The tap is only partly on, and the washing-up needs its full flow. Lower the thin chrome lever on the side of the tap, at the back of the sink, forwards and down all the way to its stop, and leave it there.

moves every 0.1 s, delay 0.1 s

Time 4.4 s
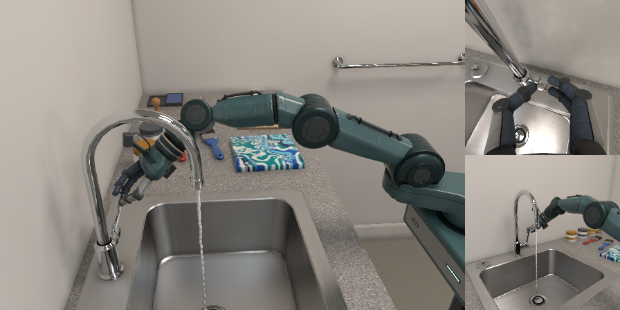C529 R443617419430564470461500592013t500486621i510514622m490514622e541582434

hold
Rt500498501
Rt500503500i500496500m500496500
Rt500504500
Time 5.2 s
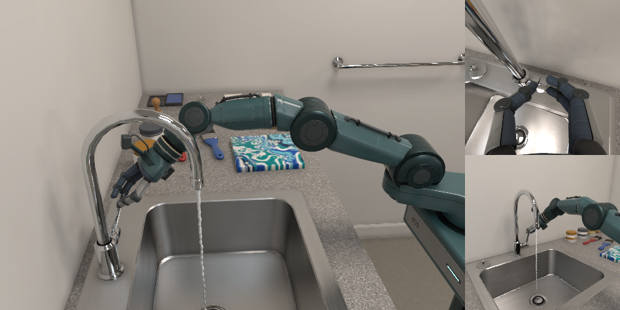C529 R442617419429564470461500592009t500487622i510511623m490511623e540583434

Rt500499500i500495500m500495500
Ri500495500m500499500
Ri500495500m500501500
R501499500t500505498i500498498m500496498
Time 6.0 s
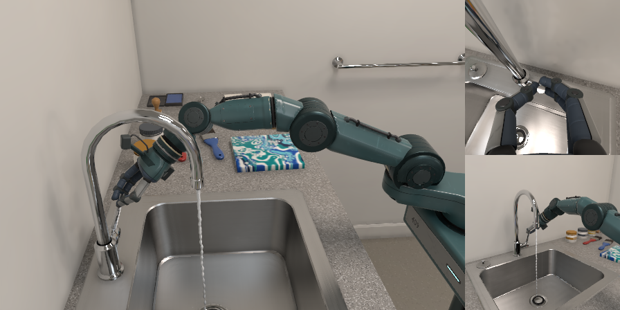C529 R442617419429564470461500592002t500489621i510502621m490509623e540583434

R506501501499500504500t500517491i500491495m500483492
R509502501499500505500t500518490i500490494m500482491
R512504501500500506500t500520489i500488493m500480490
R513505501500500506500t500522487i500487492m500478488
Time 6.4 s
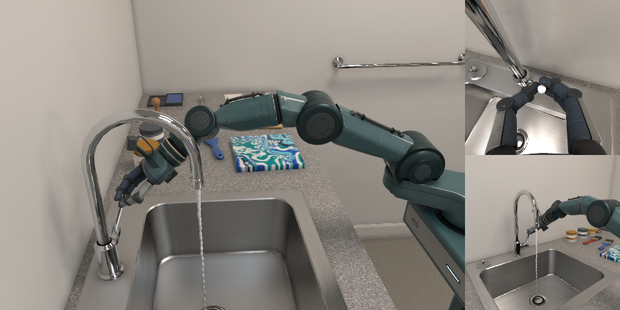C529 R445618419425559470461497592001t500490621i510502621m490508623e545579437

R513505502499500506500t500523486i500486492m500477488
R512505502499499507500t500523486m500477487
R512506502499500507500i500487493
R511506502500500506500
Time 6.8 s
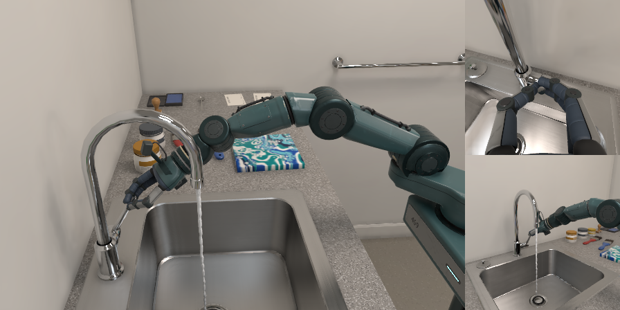C529 R448620419419551470462494592000t500490621i510500620m490508623e551580441

R510505501500500505500
R508504501499500503500i500490495m500476487
R507503501499500502500
hold
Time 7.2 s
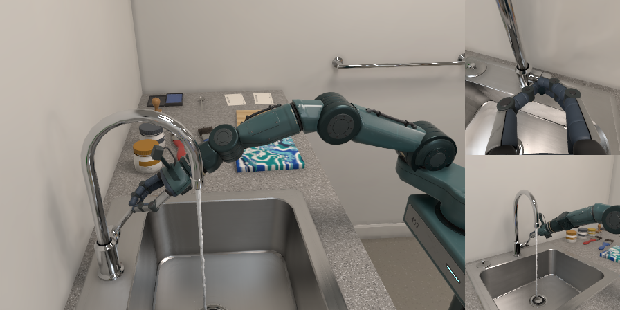C529 R450621419416546470463492592000t500491621i510500621m490509623e555584443

R506503502500499500500i500488493m500475486
Ri500486491m500477488
hold
Rt500518490i500489494m500482492
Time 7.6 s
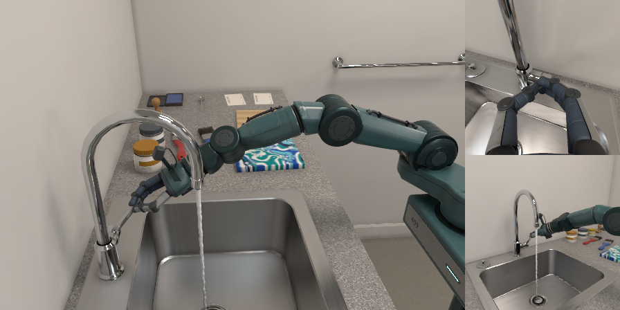C529 R450621419416545470463491592000t500491621i510500621m490509623e555585443

Rt500506497i500496498m500494498
Rt500499500i500501500m500501500
Rt500498500i500502500m500502500
Rt500497500i500502499m500503499
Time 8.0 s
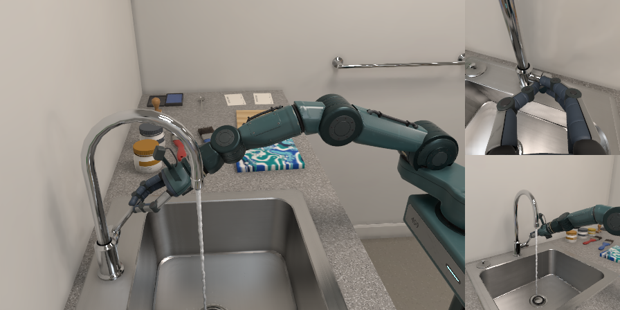C529 R451621419416545470462491592003t500490621i510504623m490512624e555585443

Rt500495500i500502499m500503499
Ri500510499m500504499
Rt500496501i500512500m500504499
R503503504i500513500m500502500
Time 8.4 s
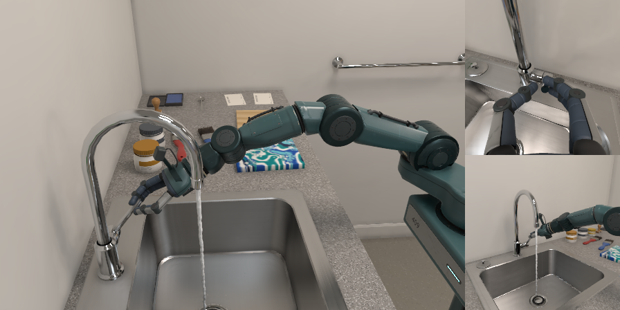C529 R451622420416546470462492592014t500485621i510512623m490516623e555585443

Ri500509500
R501499500t500495500m500504500
R504497501t500486500i500511500m500512500
R509494503500500499500t500484500i500512501m500515500
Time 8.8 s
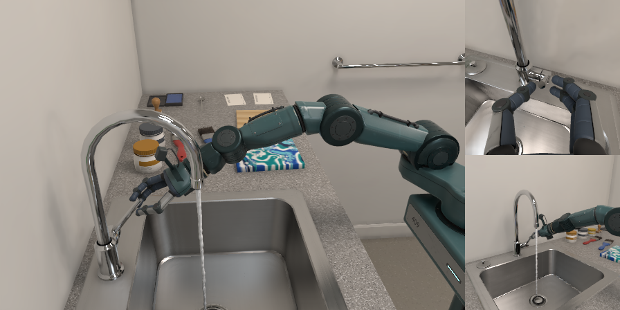C529 R452622420416546470462492592027t500480622i510522623m490520623e556585444

R517490506500500497500
R523486510500500496500
R528481514500500495500
R530477517500500494500
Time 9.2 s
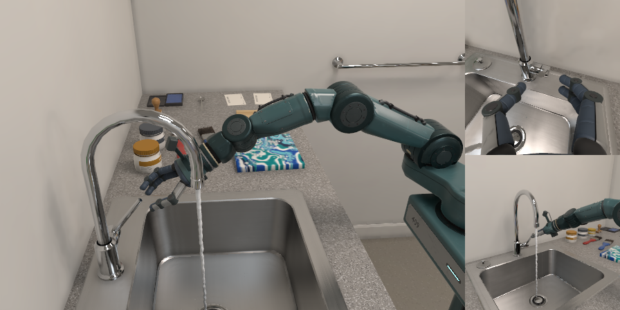C529 R461616424419550470462494592049t500468622i510531624m490531623e563575447

R530475519500500494500
R529476520501500494500
R526478519501500494500
R521480516500500494500
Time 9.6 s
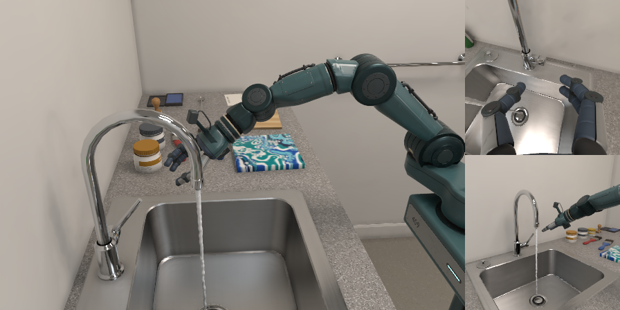C529 R473606433423557470462497592050t500468622i510532624m490532623e573563451

R516484513500499496500
R512488510500499497500
R507493506
hold
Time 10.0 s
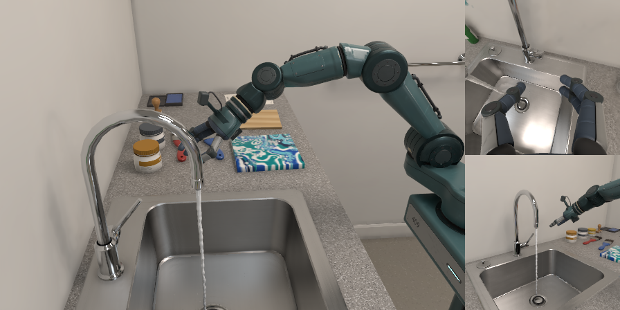C529 R478601437427561470461499592050t500468622i510532624m490532623e577559452

hold
hold
hold
hold
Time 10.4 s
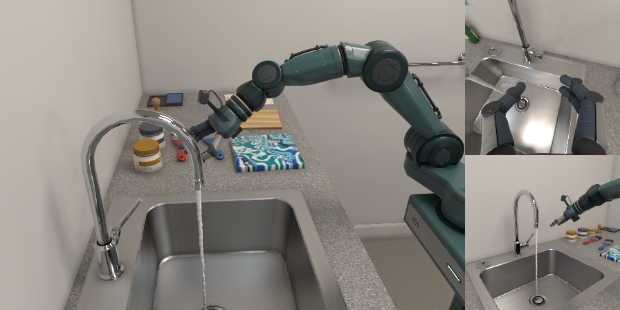C529 R478601437427561470461499592050t500468622i510532624m490532623e577559453

hold
hold
hold
hold
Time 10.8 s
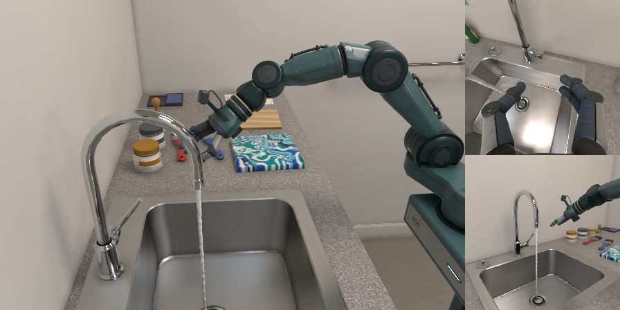C529 R478601437427561470461499592050t500468622i510532624m490532623e577559453

hold
hold
hold
hold
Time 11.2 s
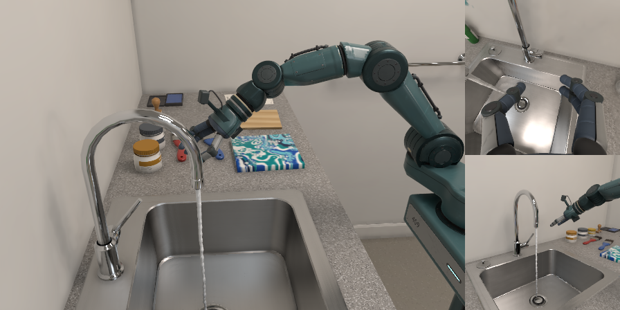C529 R478601437427561470461499592050t500468622i510532624m490532623e577559453

hold
hold
hold
hold
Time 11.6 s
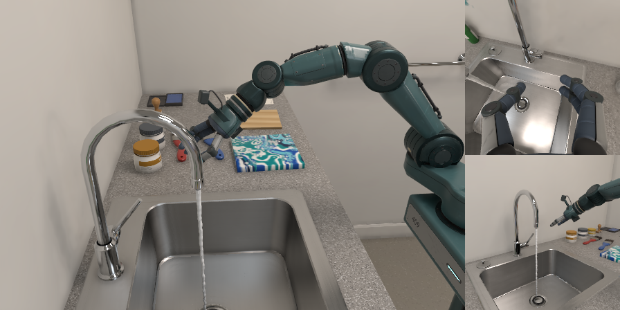C529 R478601437427561470461499592050t500468622i510532624m490532623e577559453

done
